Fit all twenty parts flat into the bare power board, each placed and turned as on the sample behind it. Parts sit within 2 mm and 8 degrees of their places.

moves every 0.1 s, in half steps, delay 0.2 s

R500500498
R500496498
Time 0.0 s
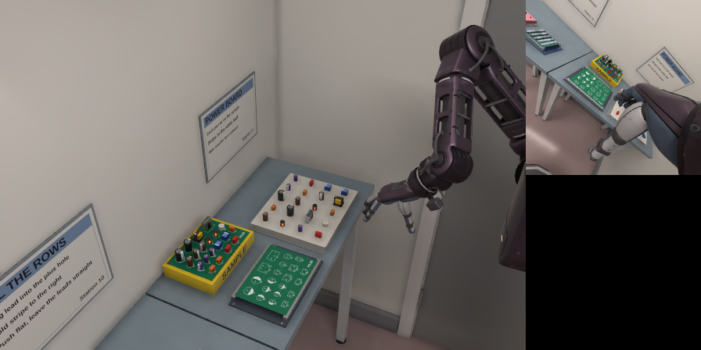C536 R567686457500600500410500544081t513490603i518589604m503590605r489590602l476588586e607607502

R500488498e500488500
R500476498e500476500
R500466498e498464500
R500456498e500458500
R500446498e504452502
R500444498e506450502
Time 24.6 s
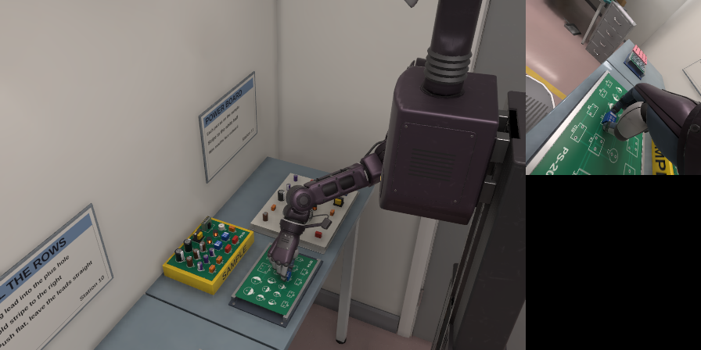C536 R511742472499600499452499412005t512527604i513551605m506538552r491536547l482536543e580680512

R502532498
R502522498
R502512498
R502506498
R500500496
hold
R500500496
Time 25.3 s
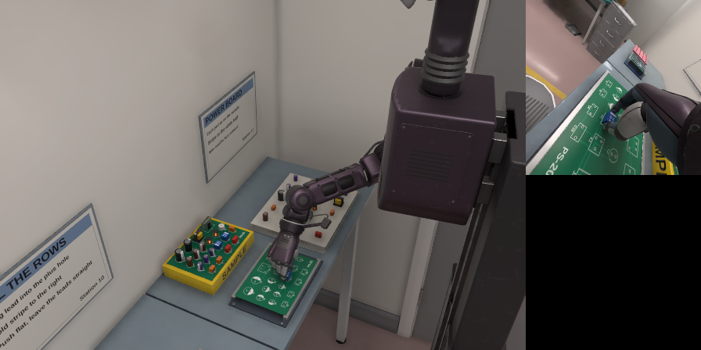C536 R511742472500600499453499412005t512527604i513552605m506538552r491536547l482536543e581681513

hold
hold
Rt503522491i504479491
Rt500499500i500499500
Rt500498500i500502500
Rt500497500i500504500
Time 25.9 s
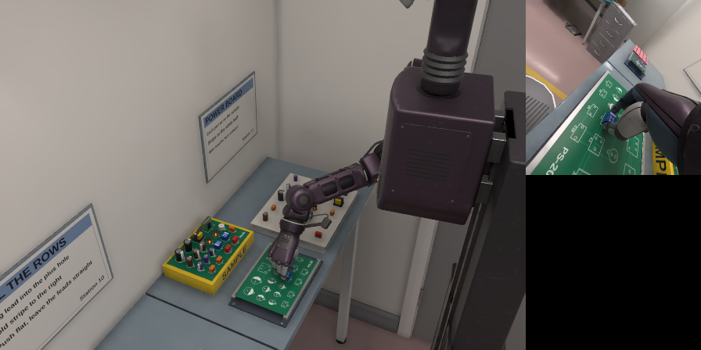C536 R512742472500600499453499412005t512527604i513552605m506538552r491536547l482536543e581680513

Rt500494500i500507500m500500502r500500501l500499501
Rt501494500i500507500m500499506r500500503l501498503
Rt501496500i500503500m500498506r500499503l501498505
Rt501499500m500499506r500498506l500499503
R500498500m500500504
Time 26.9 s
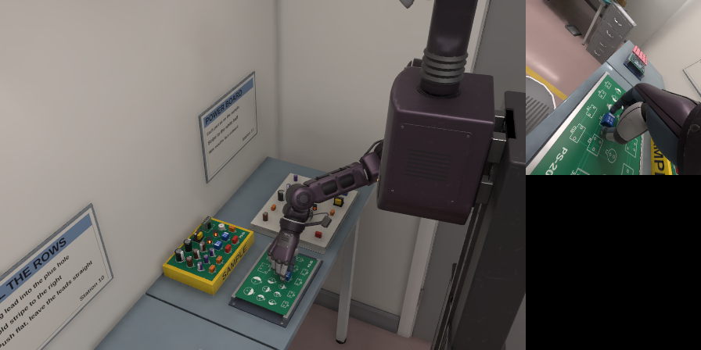C536 R512740472500600499453499412016t513519604i513559605m506536562r491534554l482533548e581680514

R525462544l500500501
R541472569500498500500
R556484594l501500501
R565496609
R568500617
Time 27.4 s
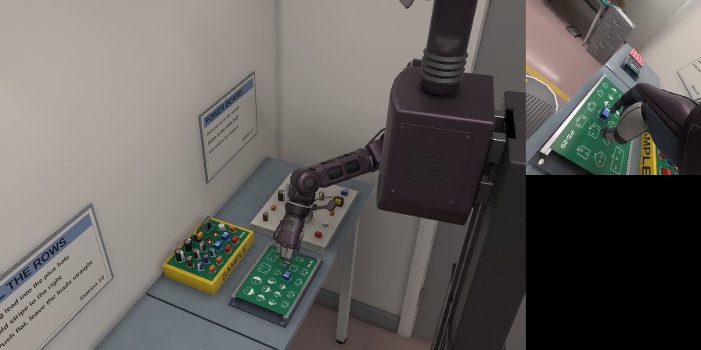C536 R518732483499600499453499412016t513519604i513559605m506536562r491534555l481533549e589671524

R570500619502500498500e553434546
R566502615502498498500l500499501e544444533
R561506604
R548514584
R534522558
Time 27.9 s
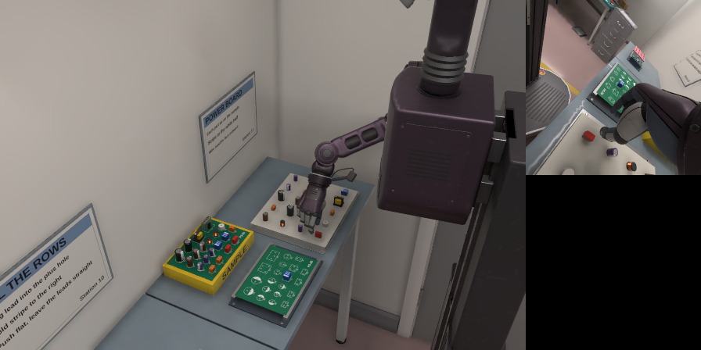C536 R533732509500600500454500411016t513519604i513559605m506536562r491534555l482533550e600658534

R520532533
R509540513
R502538500
R498530498
R498518498
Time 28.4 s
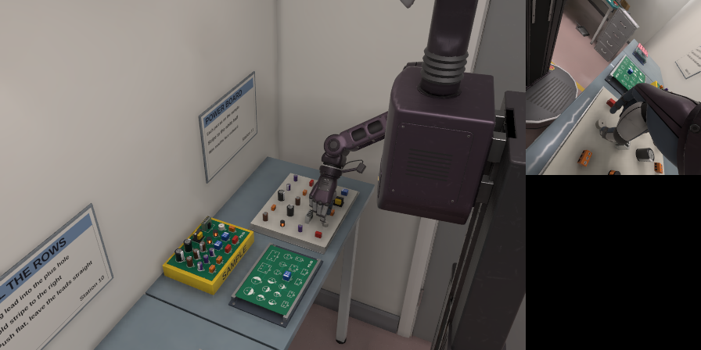C536 R541738523500600500454500411016t513519604i513559605m506536562r491534555l482532550e602657534

R498512498
hold
hold
hold
hold
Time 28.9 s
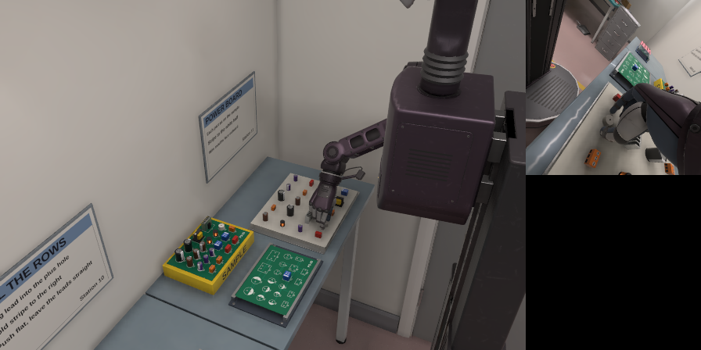C536 R541743523500600500454500411016t513519604i513559605m506536562r491534555l482532550e601661532

Rt500504500i500496500
hold
Rt500504500
Rt500503500i500496500
Rt500503500
Rt500503500i500496500
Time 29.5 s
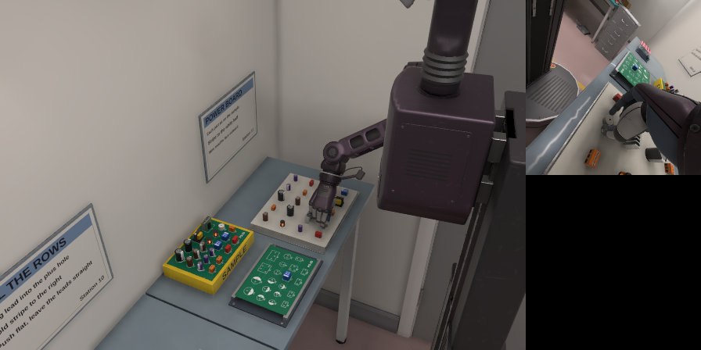C536 R541743523500600500454500411010t513523604i513556605m506536562r491534555l482532550e601661532

Rt500503500i500496500
Rt499503500i500496500
Rt500503499i500497499
Rt500507498i501493498m500500498r500500498l500501498
Rt502511496i502490496m500500497l501500498
Rt501511497r500500498l501500498
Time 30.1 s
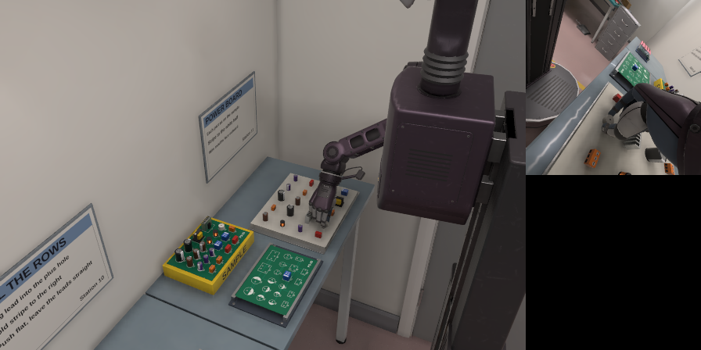C536 R541743523500600500454500411006t513525604i513552606m506536562r491534555l482532550e601661532

R500500498t501511497i502489496m500500497r500500498l501500498
Rm500500497r500500498
Rt501508498i501493498r500500498l500500498
Rt500504499i500496499m500500497r500500498l500500498
Rr500500498
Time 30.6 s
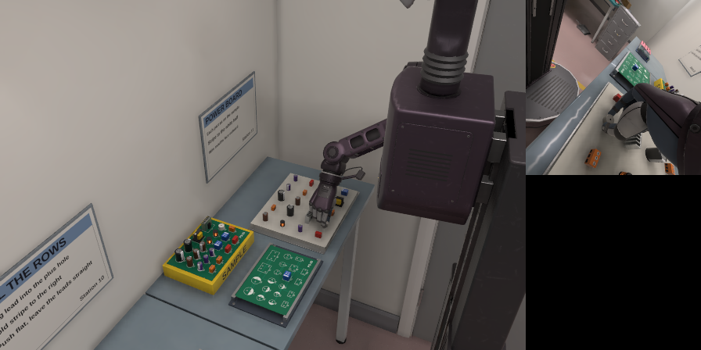C536 R541743523500600500454500411005t513527604i513551605m506536557r492534552l483533547e601661532

Rm500501499r500501498l500501499
R498496498t501505499r500501499
R498490498
R500484500
R500476498
R500466498
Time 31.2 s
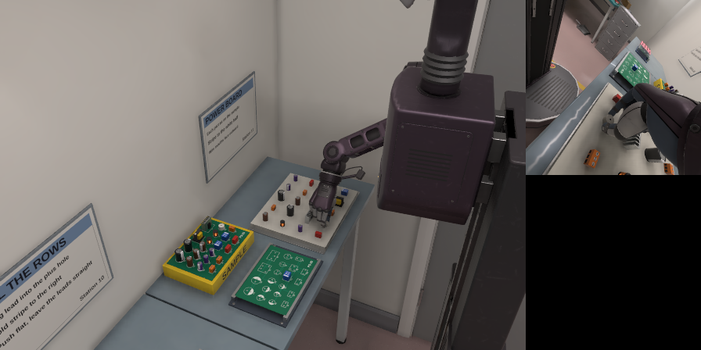C536 R541742523500600500454500411006t513526604i513552605m506537555r492535549l482534545e601660532

R498458498
R498470498
R498486498
hold
hold
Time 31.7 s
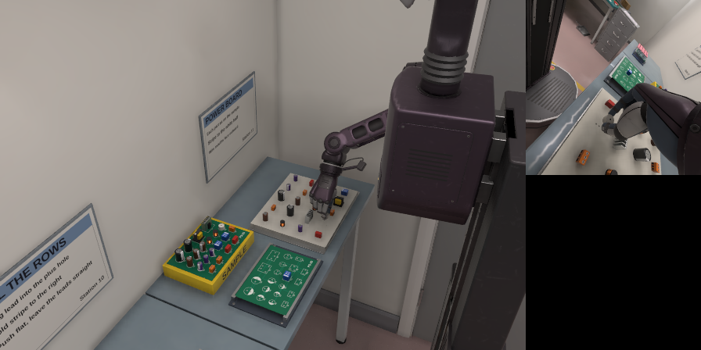C536 R541735523500600500454500411006t513526604i513552605m506537555r492535549l482534545e603655536

hold
R494488494500514500500
R487476485500530500500
R478476472500546500500
R468486464500556500500
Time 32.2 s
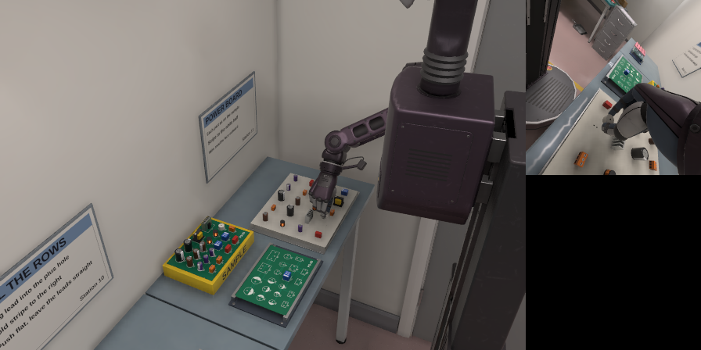C536 R540733523500600500449500414006t513526604i513552605m506537555r492535549l482534545e604654536

R461494455500562500500
R454496447500564500500
R452498443498564500500
R452498445500562502500e522588413
R452500447500564502500e518602383
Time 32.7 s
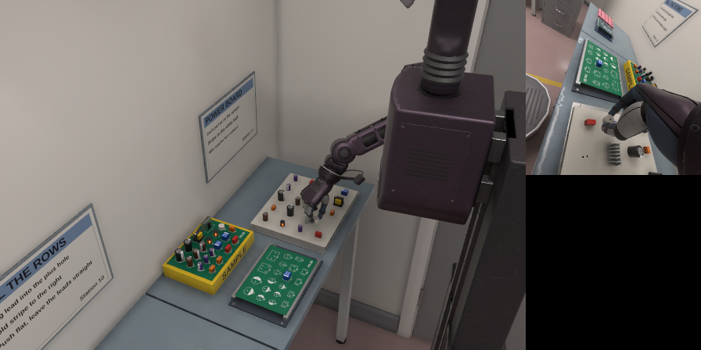C536 R532730513501600500414501448006t513526604i513552605m506537555r492535549l482534545e608654534

R453500451502564500500t500506498i501494498m500500501e505600366
R453500451502564500500t500508498i501493498m499500500
R451502449502564500500t500509498i501492498m500500499r500501499l500501499
R455508451500564498500t501510497i502490497m500500498r500501498
R461518457500562498500t501510497i502489497l500501498e457546367
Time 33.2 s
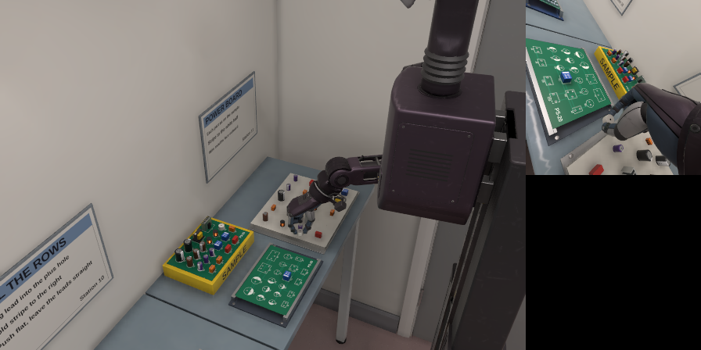C536 R519730498499600500400499506005t513527604i513552605m505537555r492535549l482534545e609681498

R472536468502554498500t501511497i502488496e462526409
R479548479502542500500m500500499e471514452
R489540489502524500500t501509498i501490497e485506485
R496522496t501508498i501492498r500501499e494502506
R500508498t501504499i500496499r499500500e501498516
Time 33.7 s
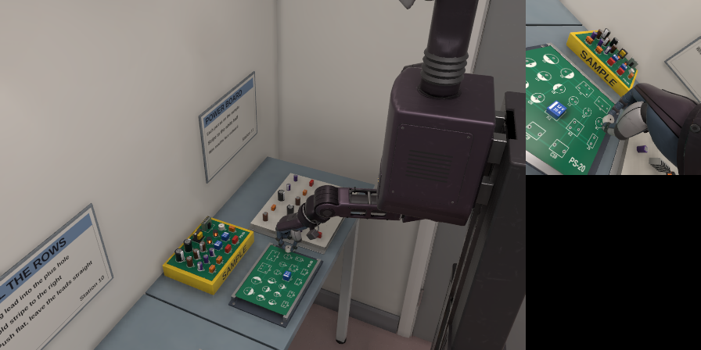C536 R513738491500600500410500544005t513527604i513551605m506537553r492536548l482535543e601688479

R500504500m500500501r500500501l501499501e501498518
Rm500500502r500499502l501499502e499498512
hold
hold
hold
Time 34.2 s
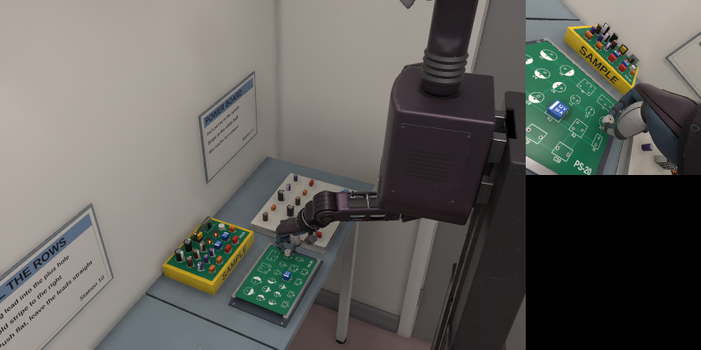C536 R513739491500600500411500546006t513526604i513552606m506537554r492535549l482534544e601688481

hold
R498504500502500502500e502500506
R496508500504500504500e501500508
R500506498e503498512
R502504494e505496512
R502502496e503498510
R500502502
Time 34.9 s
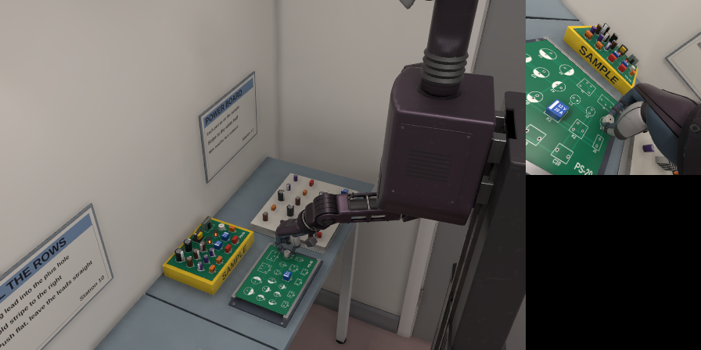C536 R512740491498600502411497546006t513526604i513552606m506537555r492535549l482534545e601687483

R498502502
R496500502i501494498m500500501r500500501
R496500498
R498500496
hold
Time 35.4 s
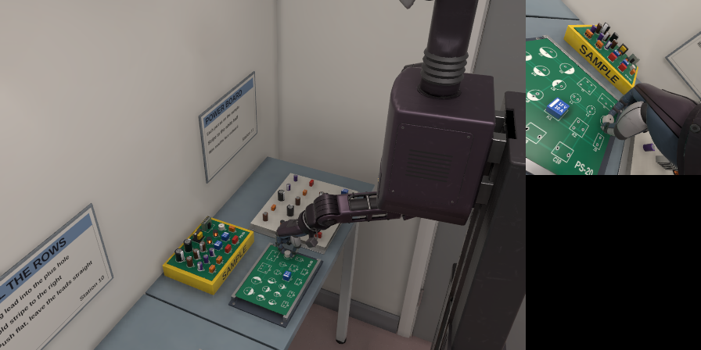C536 R512741492498600502411497546006t513526604i513552605m506537555r492535550l482534545e601687484

R502502496
R500502498
hold
R498500500
hold
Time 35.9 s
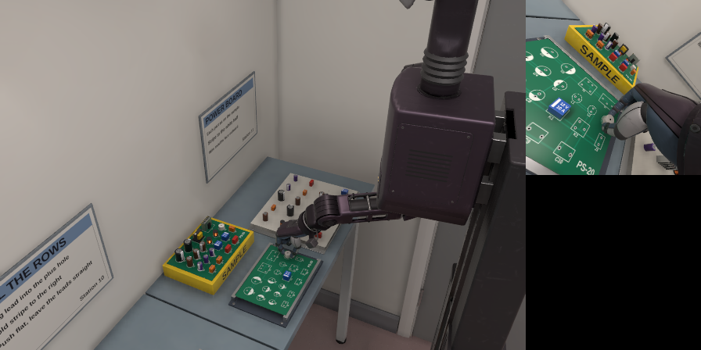C536 R513741491498600502411497546006t513526604i513552605m506537556r492535550l482534545e601687484

hold
R498504500500500498500
R498506500500500496500
R498504498500500496500
hold
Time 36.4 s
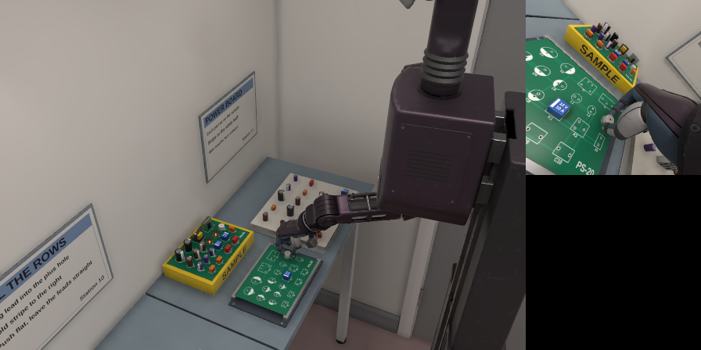C536 R512741492498600502411498546006t513526604i513552605m506537556r492535550l482534545e601687484

hold
hold
Rt500503499i500498499
Rt499500500i500499500
Rt500498500i500502500
Rt500496500i500504500
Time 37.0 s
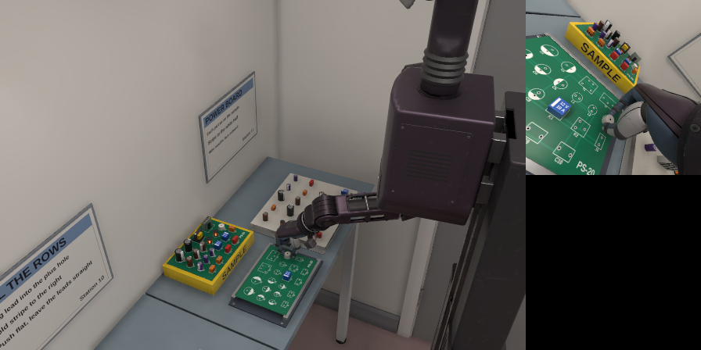C536 R512742491500600502411499546006t513526604i513552605m506537556r492535550l482534545e600687484

Rt500493500i500507500m500500502r500500501l500500501
Rm500499503r500499503l500499503
Rm500499503r500498503l500499503
Rt500497500m500500504r500498503l500499503
Rt500499500m500500504r500500502
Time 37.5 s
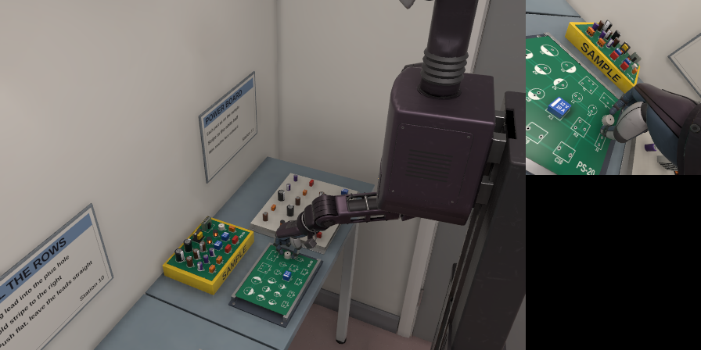C536 R512742492500600502411499546015t513520604i513558605m506537557r492535551l482534546e600687484

R500496498r500500502
R500490498t500501500l500500501
R500484500r500500501
R501474508500508500500
R504460522500522498500
